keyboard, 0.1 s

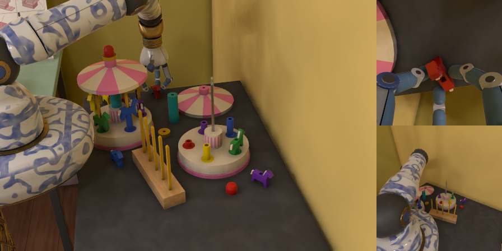R -134 730 1349, 0 100 0, -85 0 53, 29, tips 0 -21 147, 20 12 146, -20 11 147. Base. Camera 759, -2 55 84, 100 4 0

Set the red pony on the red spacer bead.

> x8 thumb 0 2 0 index -1 -1 0 middle 1 0 0
